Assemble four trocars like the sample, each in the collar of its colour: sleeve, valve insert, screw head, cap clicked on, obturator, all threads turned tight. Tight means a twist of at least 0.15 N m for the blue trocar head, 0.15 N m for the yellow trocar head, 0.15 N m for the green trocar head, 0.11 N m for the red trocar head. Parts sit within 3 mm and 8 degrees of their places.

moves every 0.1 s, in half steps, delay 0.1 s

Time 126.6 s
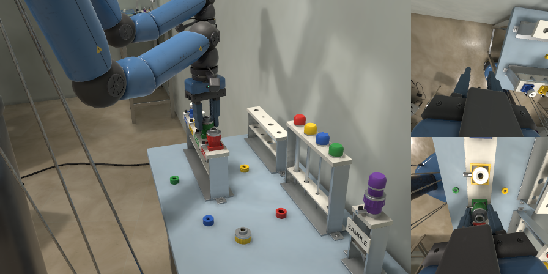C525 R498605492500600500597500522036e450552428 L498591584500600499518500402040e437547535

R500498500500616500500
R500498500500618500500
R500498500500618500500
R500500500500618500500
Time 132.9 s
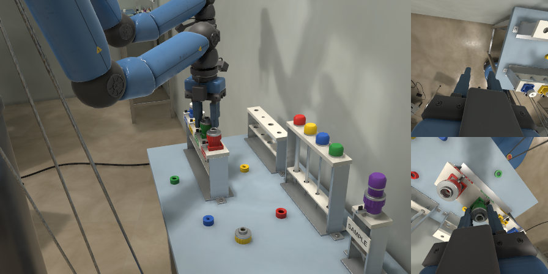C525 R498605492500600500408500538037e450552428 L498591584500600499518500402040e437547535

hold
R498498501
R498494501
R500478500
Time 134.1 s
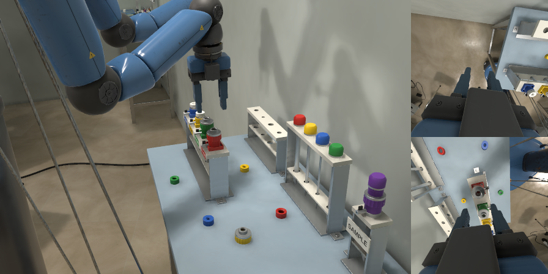C525 R502590475500600501405501468051e448554420 L498591584500600499518499402040e437547535

R526546407496440500500
R524546408498440501500
R524546408500440500500
R526546407499440498500
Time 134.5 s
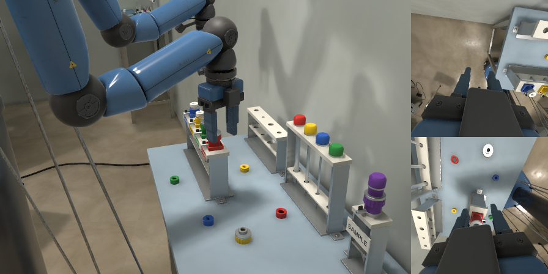C525 R508600455499600501429500429051e442555412 L498591584500600499518499402040e437547535

R526548407499440498500
R525552410500440500500
R524556416499438498500
R520570428499434498500
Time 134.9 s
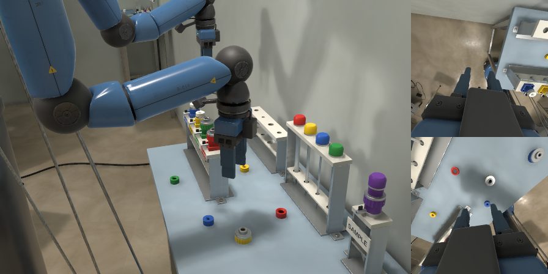C525 R514612435499600501468500405051e439556408 L498591584500600499518500402040e437547535

R516580441497434499500
R511582461497440499500
R508574479499450498500
R504554491499464498500
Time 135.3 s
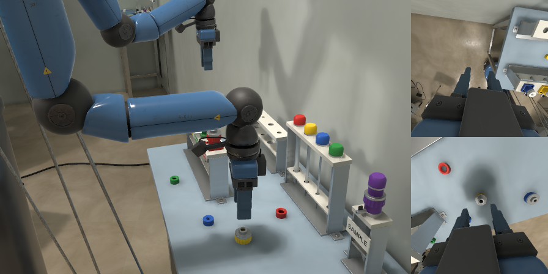C525 R516629426499600500512500401051e440555408 L498591584500600499518500402040e437547535

R501534497500478500500
R500516500500490500500
hold
hold
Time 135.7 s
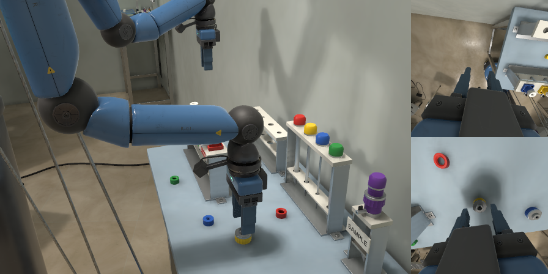C525 R516634425499600500523500403051e441555408 L498591584500600499518500402040e437547535

hold
hold
R500520500
R498540501502500499500
R498542501
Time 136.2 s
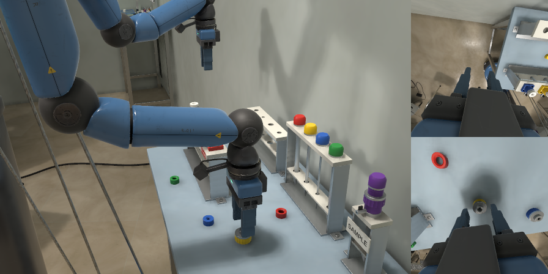C525 R516638425500600500522500403051e442555408 L498591584500600499518500402040e437547535

R499536498502500499460
R499522498500502500460
R500508500499502498460
hold
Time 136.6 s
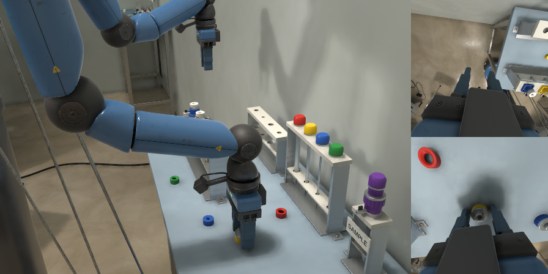C525 R516644425500600500522500402048e444555408 L498591584500600500518500402040e437547535

R500500500500498500460
R500500500500500500464
R500498500500500500500
hold
hold
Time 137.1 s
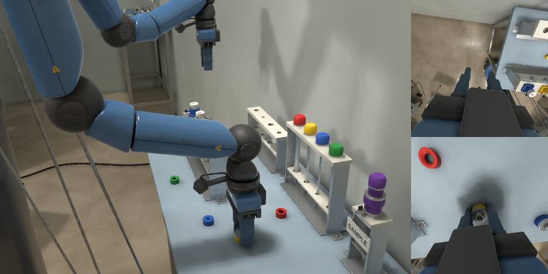C525 R516644425500600500522500403035e444555408 L498591584500600499518500402040e437547535

hold
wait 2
R500478500500488500500
R498454501500472500500
R498432504500452500500
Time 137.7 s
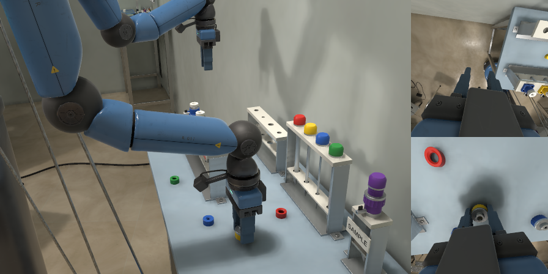C525 R516639426500600500532500405035e442555408 L498591584500600499518500402040e437547535

R497416507500436500500
R496410512500426500500
R494412517499422503500
R494418525499422503500
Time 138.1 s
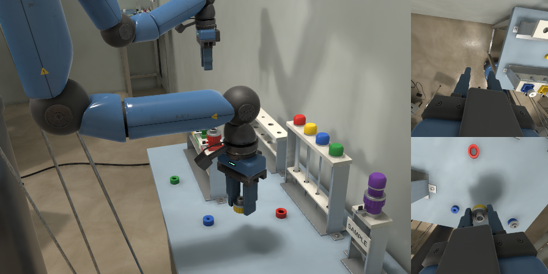C525 R515620428500600500576500435035e438556407 L498591584500600499518500402040e437547535

R494424529500422500500
R492430533500420500500
R489436537500422500500
R487442545500422500500
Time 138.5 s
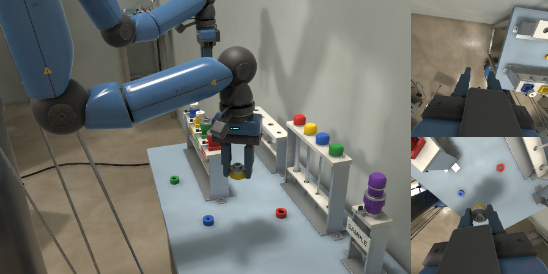C525 R513604435500600500599500489035e439556408 L498591584500600499518500402040e437547535

R486448550500422500500
R485456553499422503500
R484462559501422502500
R485468565502422496500
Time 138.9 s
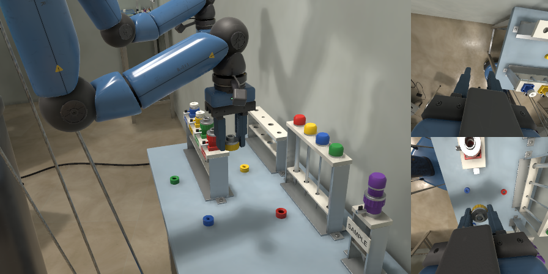C525 R510594447500600500588500548035e442555411 L498591584500600500518500402040e437547535

R483474569503422493500
R480478575501422495500
R477484579501422497500
R478492583500422500500
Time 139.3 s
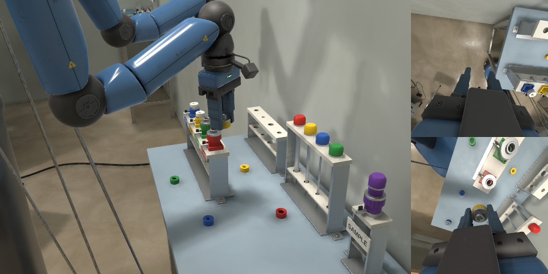C525 R506589463503600502545497589035e445555415 L498591584500600500518500402040e437547535

R476498589500422500500
R475506594497422502500
R473510598494422506500
R470512602498422504500
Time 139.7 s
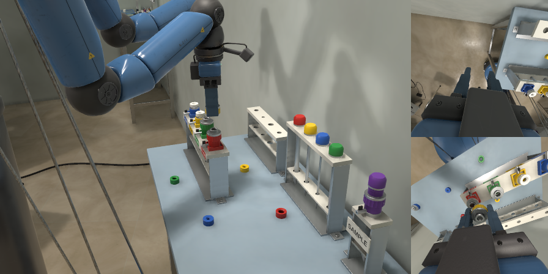C525 R500590484500600499487501599035e450552426 L498591584500600500518500402040e437547535

R470516602500424500500
R473516595500430500500
R478512583501438502500
R485508560503454501500
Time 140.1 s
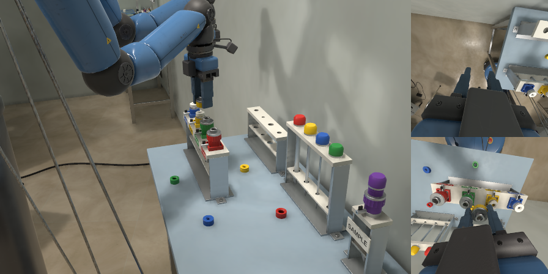C525 R494594505500600499437501578035e454548438 L498591584500600500518500402040e437547535

R491506536502472499500
R496502516502486499500
hold
hold
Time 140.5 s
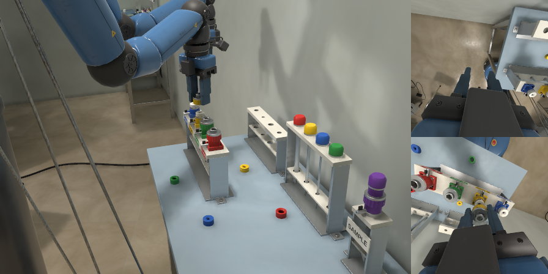C525 R493594510500600500427500569035e454546441 L498591584500600499518500402040e437547535

hold
hold
R499516498
R499530498
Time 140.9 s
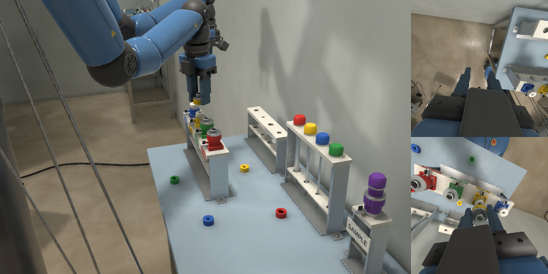C525 R493596510500600500427500569035e454546441 L498591584500600499518500402040e437547535

R499530498
R501522497501502502500
R499518498
R499516498500500500500
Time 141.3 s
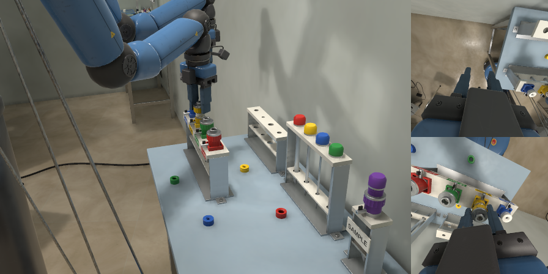C525 R493601510499600500428500569035e454547441 L498591584500600499518500402040e437547535

R499514498
R500514500
hold
hold
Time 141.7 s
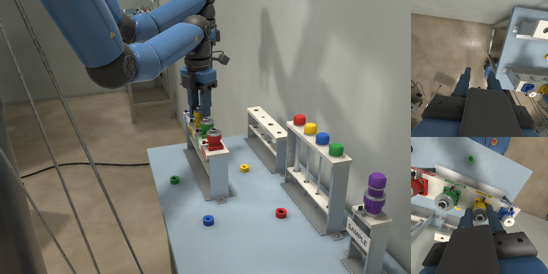C525 R493604510500600500428500569035e454547441 L498591584500600499518500402040e437547535

hold
R500504500500550500500
R500504500500598500500
R500504500500616500500
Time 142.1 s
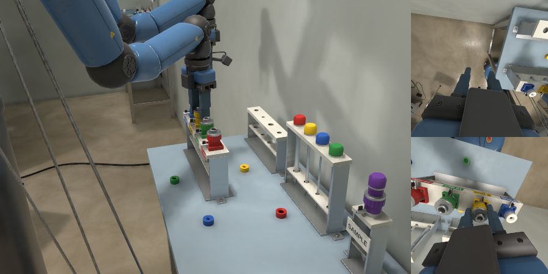C525 R493604510500600500457500590035e454547441 L498591584500600500518500402040e437547535

R500504500500618500500
R500504500500618500500
R500504500500618500500
R499504498502620499500
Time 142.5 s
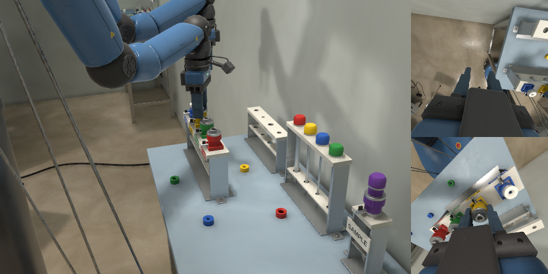C525 R493604510499600500543500590035e454547441 L498591584500600499518500402040e437547535

R499504498502618499500
R501504497500618500500
R501504497498618501500
R499504498500618500500
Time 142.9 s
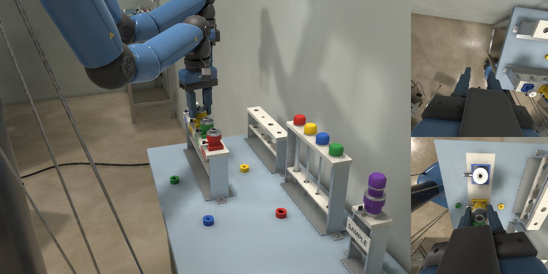C525 R493604510500600501597500524035e453547440 L498591584500600499518500402040e437547535

R499504498500618500500
R499504498500620500500
R499504498501620502500
R499504498500618500500
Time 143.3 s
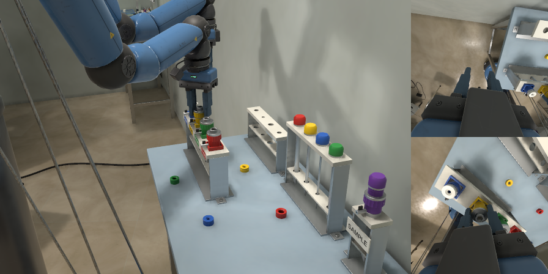C525 R493604510501600501579500439035e453547440 L498591584500600500518500402040e437547535

R499504498500618500500
R499504498500618500500
R499504498501618502500
R499504498501618502500
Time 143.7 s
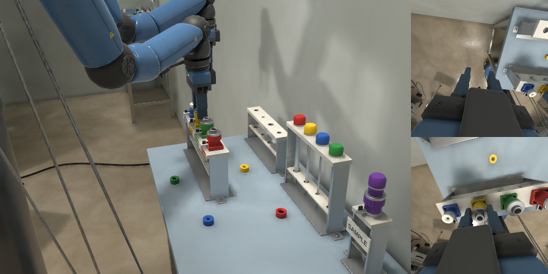C525 R493604510501600500503500400035e453547440 L498591584500600500518500402040e437547535

R499504498500618500500
R499504498500620500500
R499504498500620500500
R499504498500618500500
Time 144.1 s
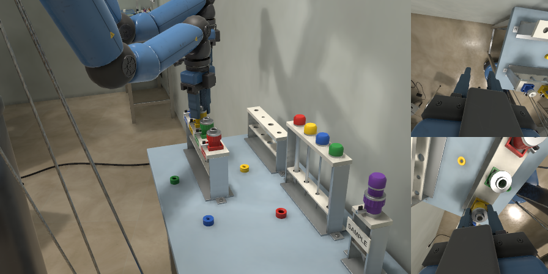C525 R493604510500600500423500436035e453547440 L498591584500600499518500402040e437547535

R499504498500618500500
R499504498500620500500
R500504500500610500500
R500504500500568500500
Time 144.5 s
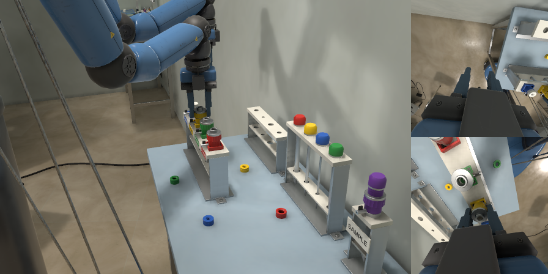C525 R493604510500600499401500516035e454547441 L498591584500600499518500402040e437547535

R500502500500526500500
hold
hold
R500504500500502500510
hold
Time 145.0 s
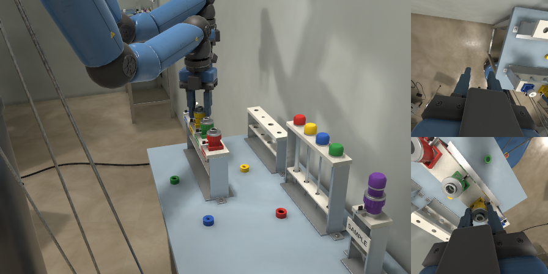C525 R493604510500600499404500527035e454547441 L498591584500600499518500402040e437547535

hold
R500504500500490500500
R500502500500448500500
R500498500500406500500
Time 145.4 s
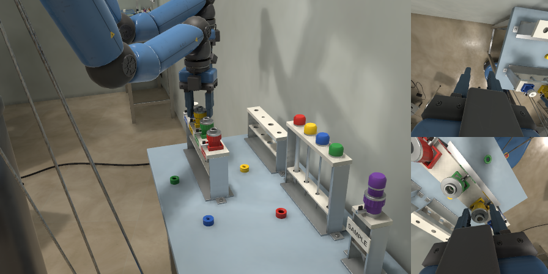C525 R493605510500600499402500520045e453547441 L498591584500600499518500402040e437547535

R500498500500388500500
R499498498500384500500
R499498498500382500500
R500500500500382500500
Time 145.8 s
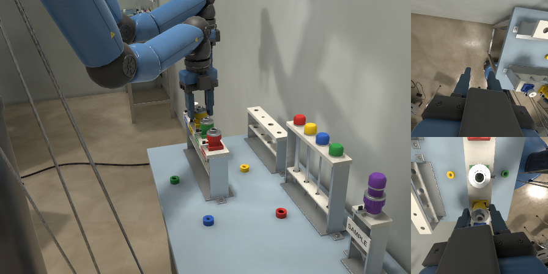C525 R493604510500600499420500440045e453547440 L498591584500600499518500402040e437547535

R501500502500384500500
R500500500500382500500
R500500500500382500500
R500500500500384500500
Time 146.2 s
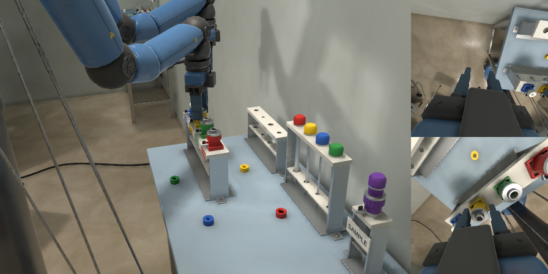C525 R493605510501600500497500400045e453547440 L498591584500600499518500402040e437547535

R500500500500384500500
R500498500500382500500
R499500498500382500500
R499500498499382498500
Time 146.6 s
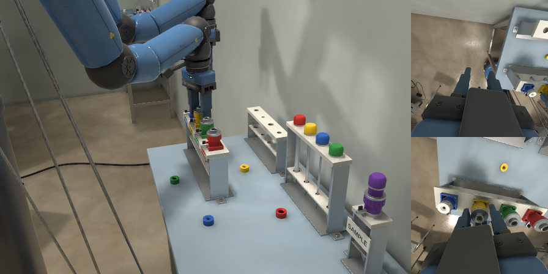C525 R493604510500600501576500435045e453547440 L498591584500600499518500402040e437547535

R500500500499382498500
R498498501500384500500
R498498501500384500500
R500500500500382500500
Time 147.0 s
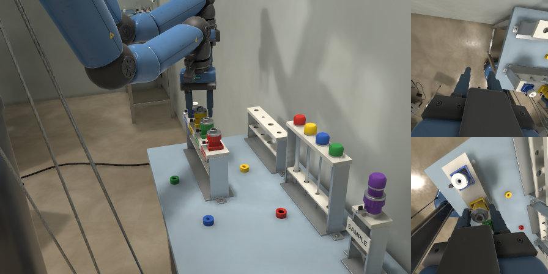C525 R493604510500600501598500518045e453547440 L498591584500600499518500402040e437547535

R500500500500382500500
R500500500500384500500
R499500498499384498500
R499500498499382498500
